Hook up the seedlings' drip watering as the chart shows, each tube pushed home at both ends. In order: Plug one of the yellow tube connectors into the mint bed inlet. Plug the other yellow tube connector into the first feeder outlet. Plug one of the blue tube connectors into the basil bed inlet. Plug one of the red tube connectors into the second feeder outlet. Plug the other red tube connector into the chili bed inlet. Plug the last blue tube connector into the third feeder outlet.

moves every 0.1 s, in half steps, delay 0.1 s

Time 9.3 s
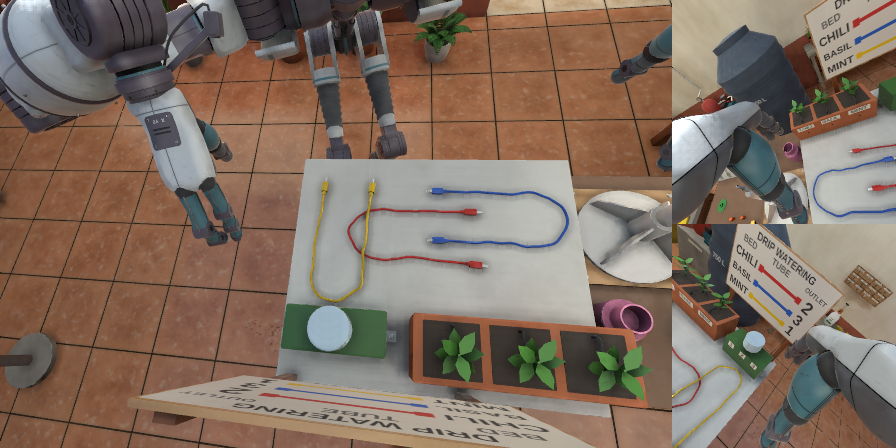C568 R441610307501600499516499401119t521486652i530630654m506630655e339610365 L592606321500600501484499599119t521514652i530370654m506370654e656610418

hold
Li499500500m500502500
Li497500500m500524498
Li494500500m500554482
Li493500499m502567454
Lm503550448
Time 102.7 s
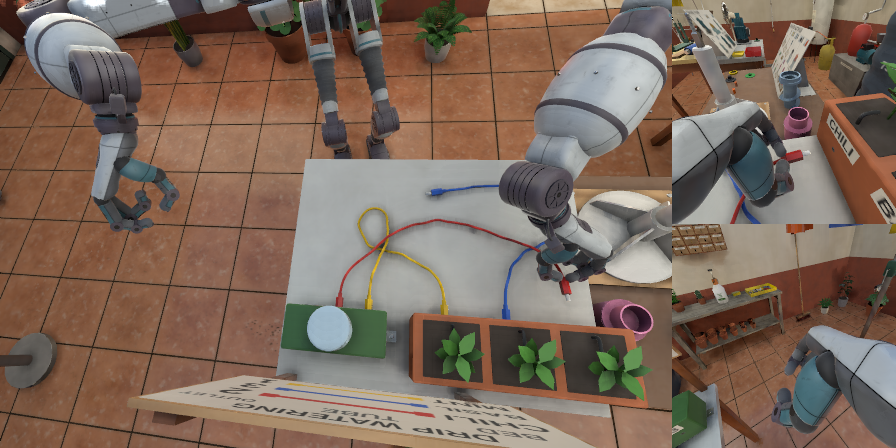C568 R395636308541581458422507438013t524535633i526582635m509554593e317621429 L593686279494589455400494501000t524458634i527431636m509444578e622602399

L499516466498508500500
L496510480
hold
L500502498t501492496i502507496
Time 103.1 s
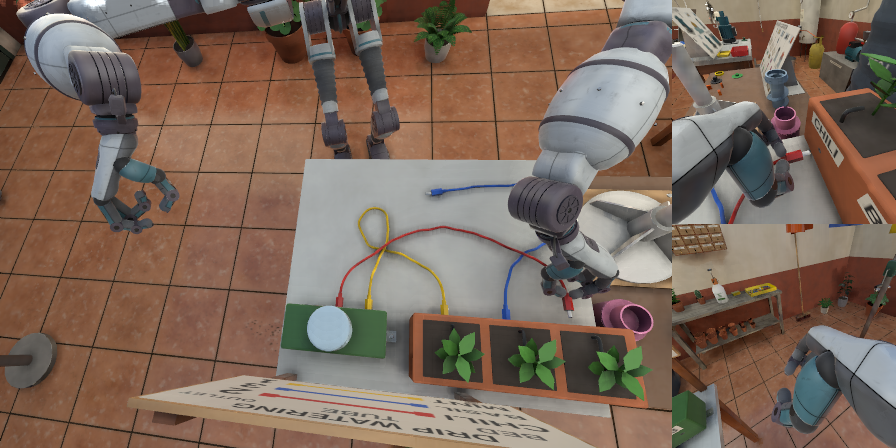C568 R395636308541581458422507438013t524535633i526582635m509554593e317621429 L593689273492589455400494506000t524458634i527431636m509444578e621605396

Lt500495497i501505497
hold
hold
hold
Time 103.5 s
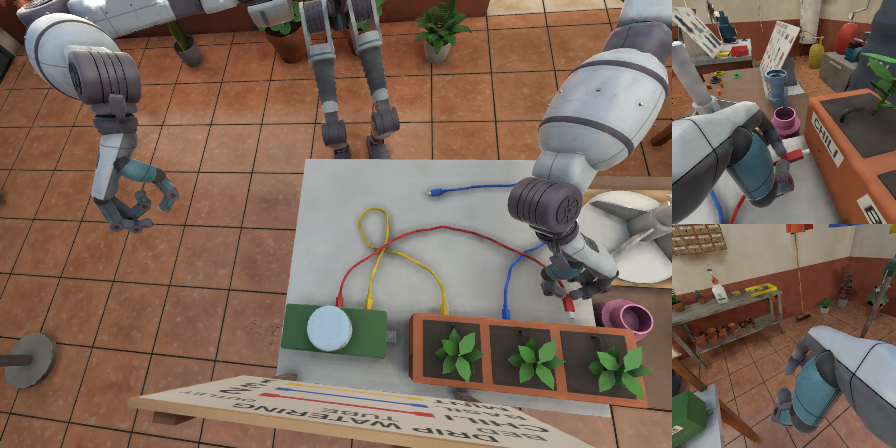C568 R395636308541581458422507438013t524535633i526582635m509554593e317621429 L594689273492589455400494506000t524457633i527432636m509444578e621605396

Lt501496499i501504498
hold
L500498498504502500500
L500498498510502501500
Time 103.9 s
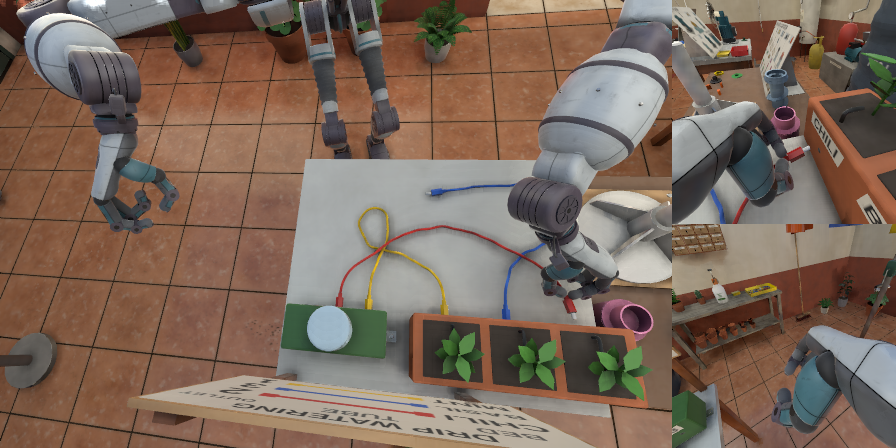C568 R395636308541581458422507438013t524535633i526582635m509554593e317621429 L594689273492589455400494506000t524456633i528433635m509444578e621605396

L500496496518502500500
L499496494524504496500
L499494488528504497500t500495498i500505498
L499494488526504497500i500504498
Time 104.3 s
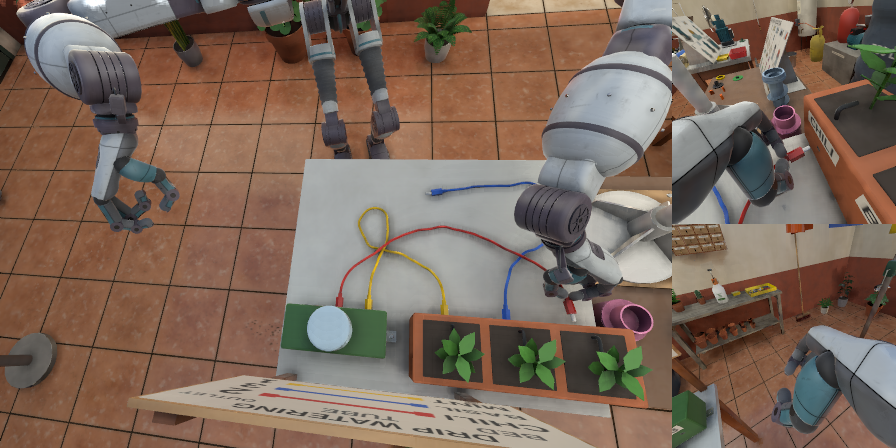C568 R395636308541581458422507438013t524535633i526582635m509554593e317621429 L594689273492594467400494507000t524456633i528433635m509444578e618604393

L499496490516502498500
L499498494i501504498
L500500496502500500500
hold
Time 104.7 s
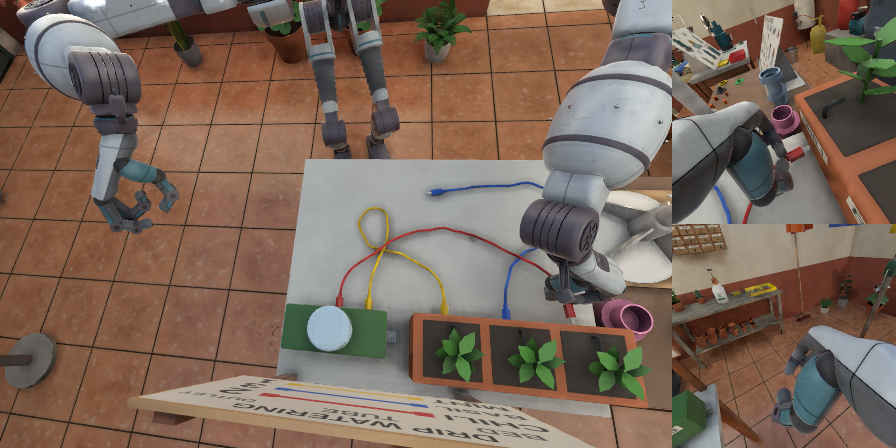C568 R395636308541581458422507438013t524535633i526582635m509554593e317621429 L593688271492597477400494507000t524456633i528433635m509444578e612604389

hold
L500500500
hold
L502498502498506500500
L502498502496514500500
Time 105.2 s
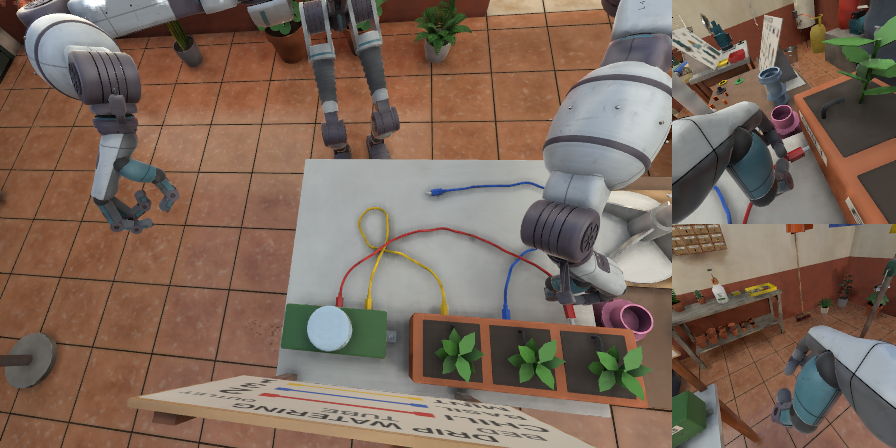C568 R395636308541581458422507438013t524535633i526582635m509554593e317621429 L593688271492597477400494508000t524456633i528433636m509444578e612604389

L502496502496516502500
L500496502496516502500
Le511494511
L500500502498504500500
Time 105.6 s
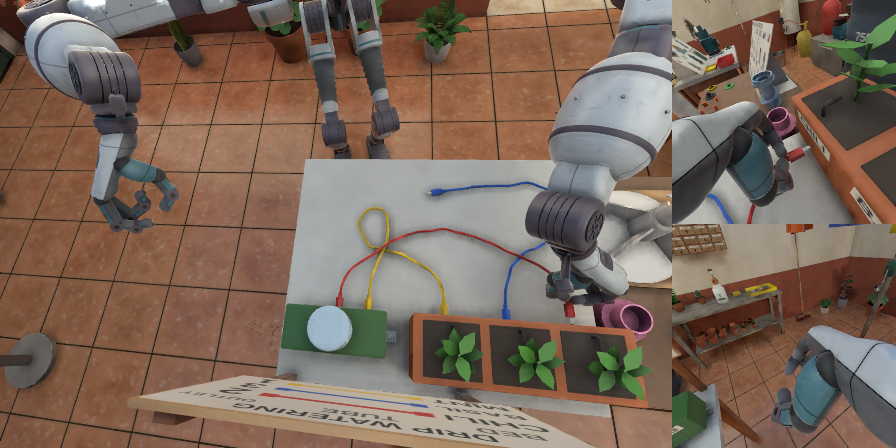C568 R395636308541581458422507438013t524535633i526582635m509554593e317621429 L594687271489596476402494519000t524456633i528433636m509444578e616604392

hold
hold
hold
hold
L500500500
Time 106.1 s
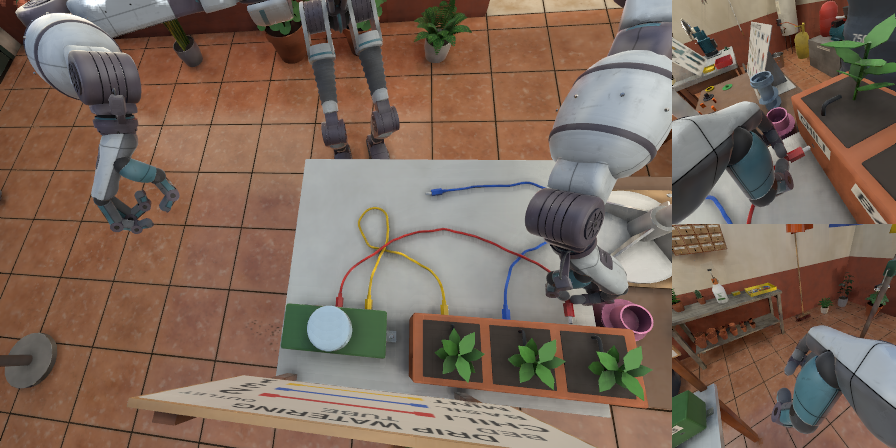C568 R395636308541581458422507438013t524535633i526582635m509554593e317621429 L594688271489596475402494519000t524456633i528433636m509444578e616603393

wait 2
L500502496
L501502492
L501502490
L499500492
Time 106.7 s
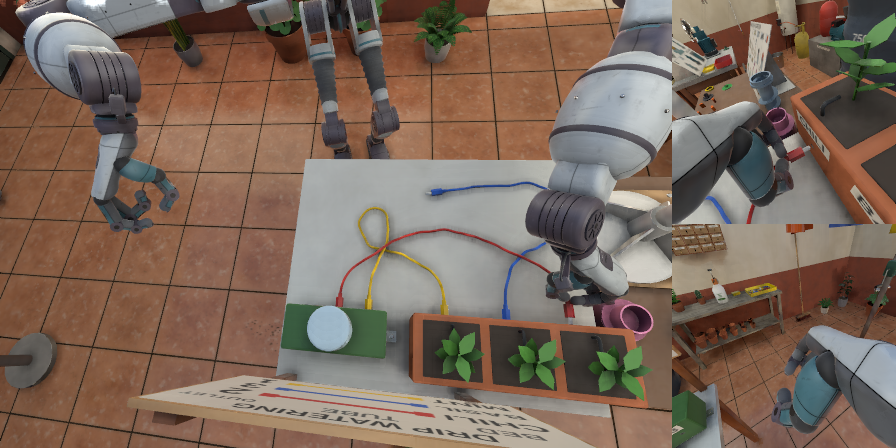C568 R395636308541581458422507438013t524535633i526582635m509554593e317621429 L594688271489596475402494519000t524456633i528433636m509444578e616603392

L499500494
L499500494
L501500492
L501500492
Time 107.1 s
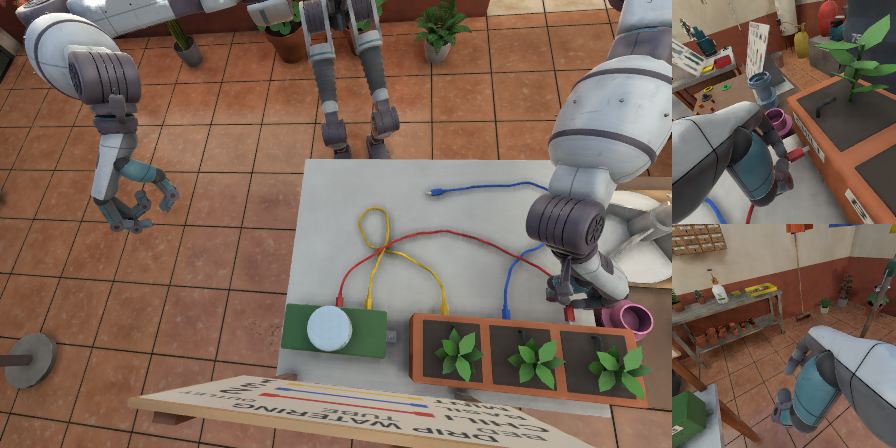C568 R395636308541581458422507438013t524535633i526582635m509554593e317621429 L593688269489596475402494519000t524456633i528433636m509444578e615604391

Lt501495498
Lt502494497i501505497
Lt502493497i501506497
Lt502492496i501507496
L500500496t502489495i502510495m500500501
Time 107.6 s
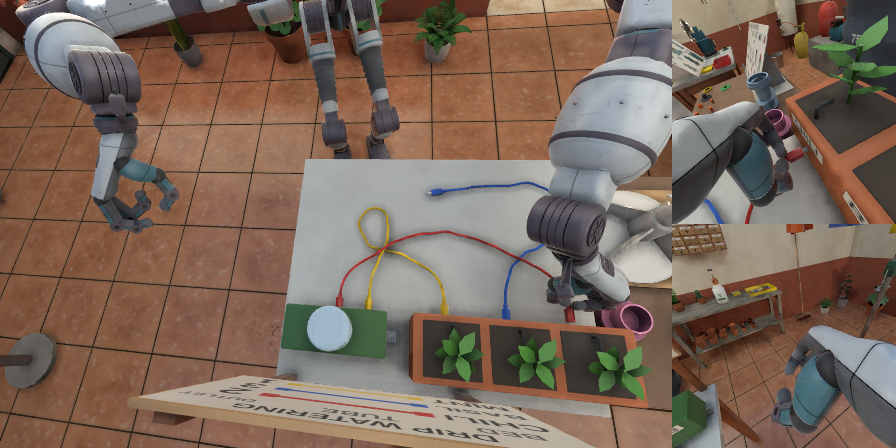C568 R395636308541581458422507438013t524535633i526582635m509554593e317621429 L594688268489596475402494519000t524456633i528433636m509444578e614604390

L499500492t503482491i503516490
L499502490t504479488i504519487
L497502488t504478488i504520487
L497502486i504521486
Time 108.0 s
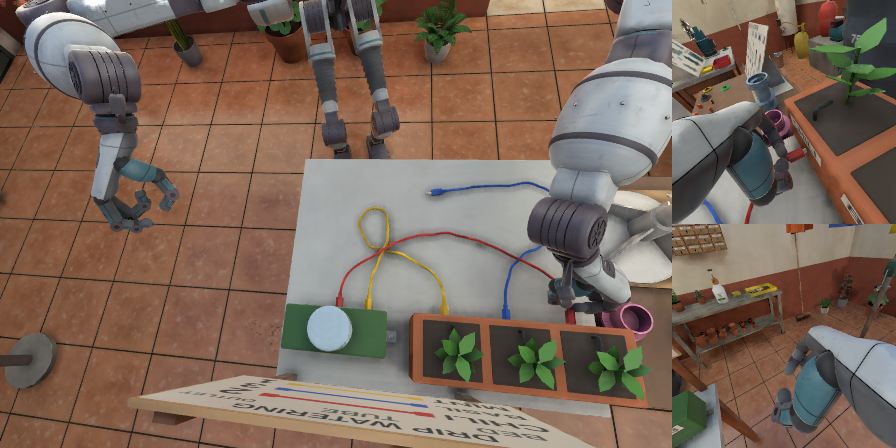C568 R395636308541581458422507438013t524535633i526582635m509554593e317621429 L594688268489596475402494519000t524456633i528433636m509444579e614604390

L498502484m500500499
L498504482
L496504482
L496504480
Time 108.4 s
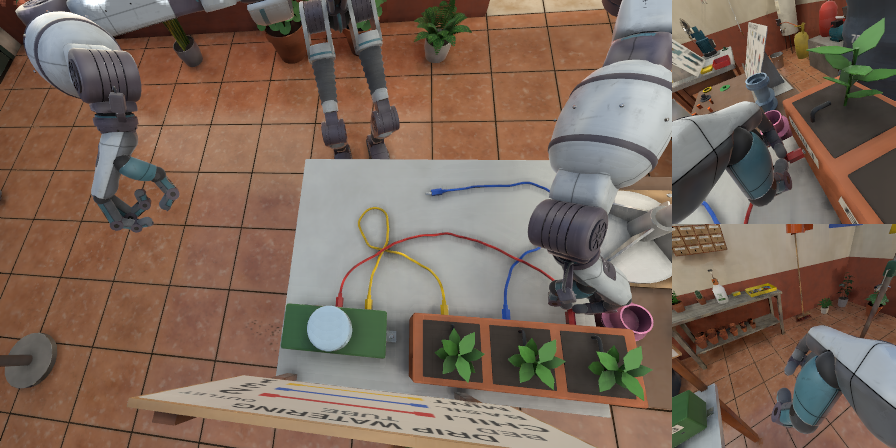C568 R395635309541581458422507438013t524535633i526582635m509554593e317621429 L594688267489596475402494519000t523456633i527433636m509444579e613605389

hold
hold
hold
L494500483
L493498485
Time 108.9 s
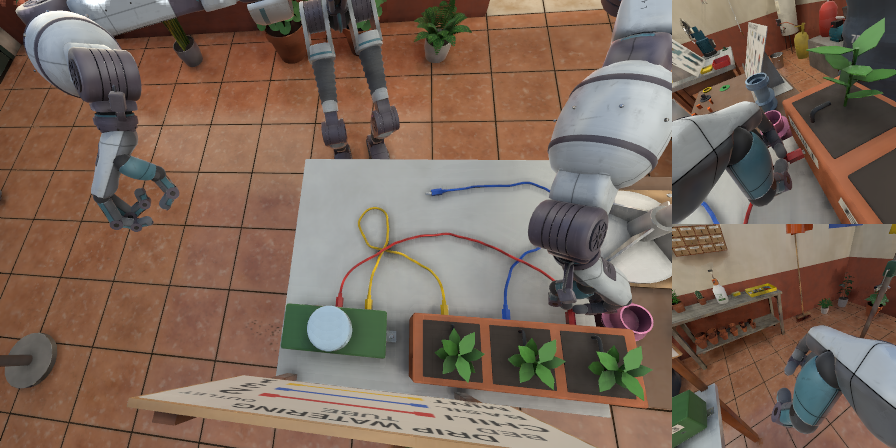C568 R395635309541581458422507438013t524535633i526582635m509554593e317621429 L594688267489596475402494519000t522456633i527433636m509444578e613605389

L493502485
L495502485
L496504482
L494504479
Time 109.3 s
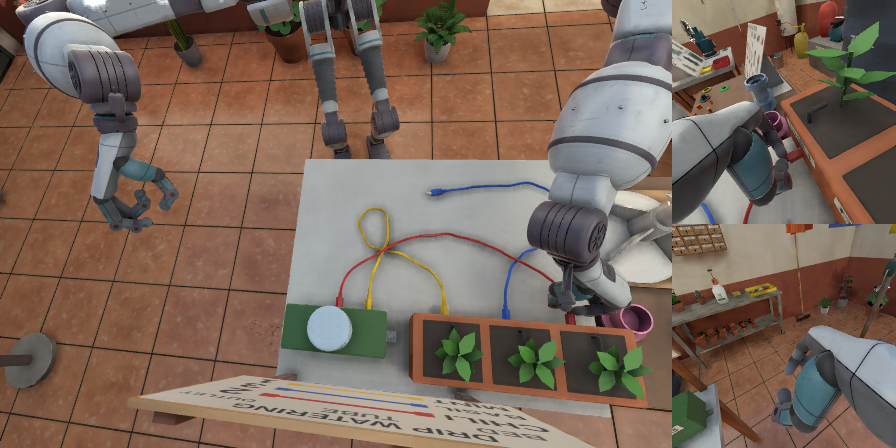C568 R395635309541581458422507438013t524535633i526582635m509554593e317621429 L593687266489596475402494519000t523456634i527433636m509444578e612605388

hold
L496504480
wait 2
L498504484
L499502490
L500502498
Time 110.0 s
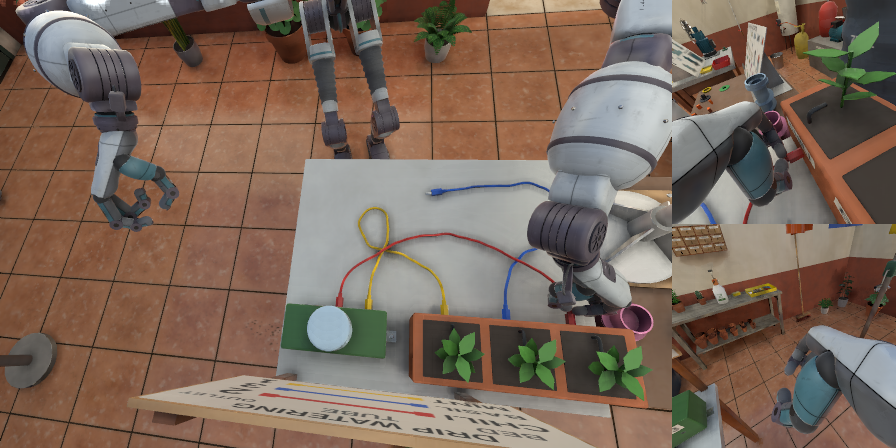C568 R395635309541581458422507438013t524535633i526582635m509554593e317621429 L593687266489596475402494519000t523456634i527433636m509444578e612605388

L502500504
hold
hold
Lt503480489i504519487
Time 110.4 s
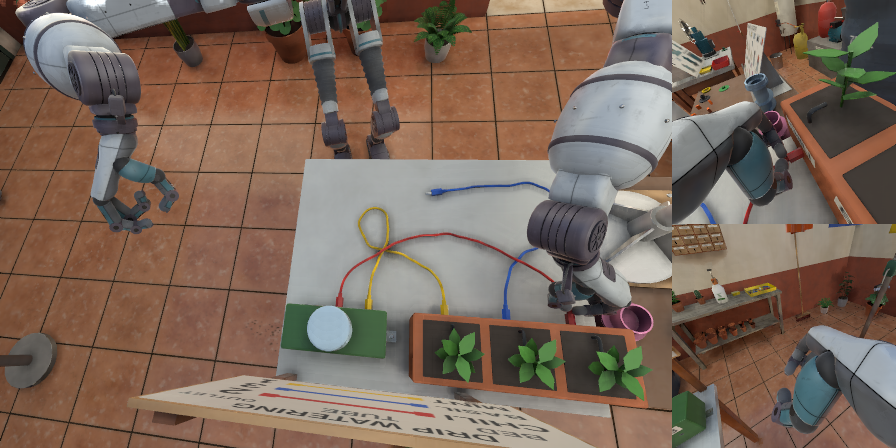C568 R395636308541581458422507438013t524535633i526582635m509554593e317621429 L593687266489596475402494519000t523455634i527433637m509444578e613604389

Lt503484491i504516489
Li503515490
Lt502487493i503513492
L500500500t501495498i501504498
L500500498t500501500i500499500
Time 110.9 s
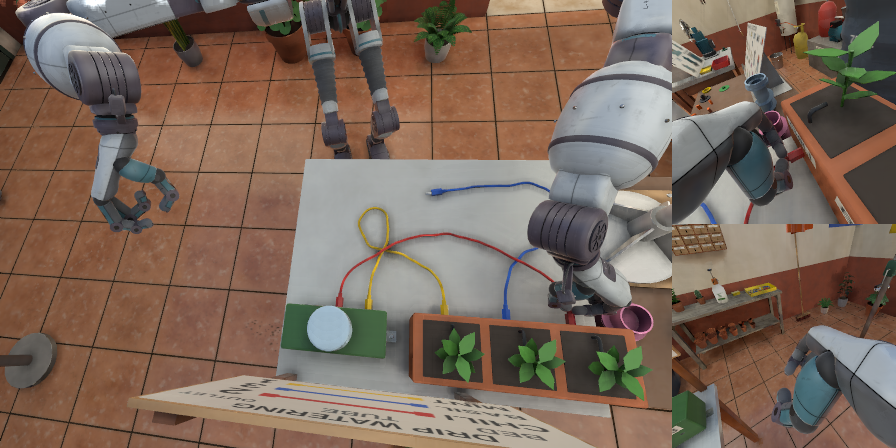C568 R395636308541581458422507438013t524535633i526582635m509554593e317621429 L593687266489596475402494519000t524456634i527433637m509444578e613604389

hold
Lt500501500i500498500
L502494504t500502500
L501486512t500504500i500497500
L502468524500502500500t500506500i499492500m500501504e518474524
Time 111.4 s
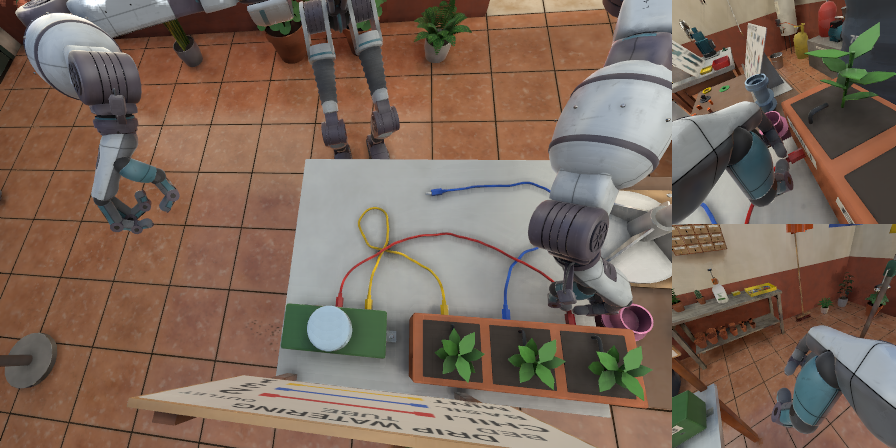C568 R395636308541581458422507438013t524535633i526582635m509554593e317621429 L594687266489596475402494519000t524457634i527432637m509444578e613604389

L502452536500506500500t501508500i499489499m500501507
L500442558496514500500t500508499i498489499m500500507
L492446578494522501500t500505500i499493499m500500508
L480464582492530503500t500501500m500500507
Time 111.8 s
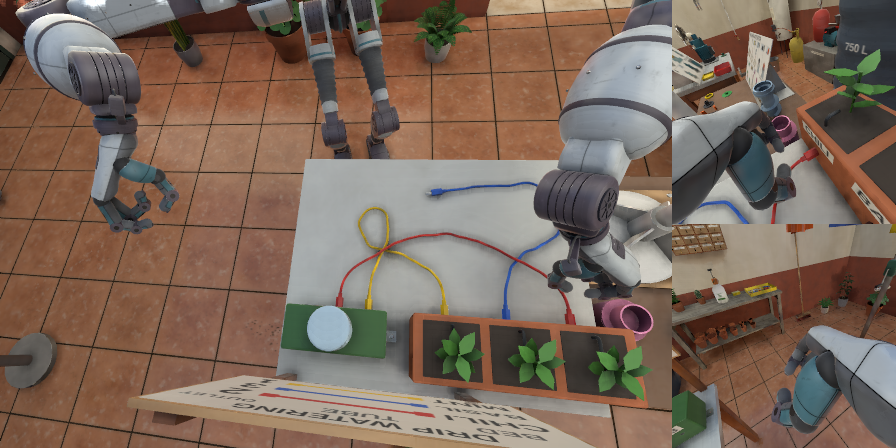C568 R395636308541581458422507438013t524535633i526582635m509554593e317621429 L593677276488596474404495526013t524466633i526420636m509445585e619599397

L464484577492536503500t500499500m500501506
L453500572492538503500e561524574
L451504570491538505500e557534572
L453506568491538505500m500500501
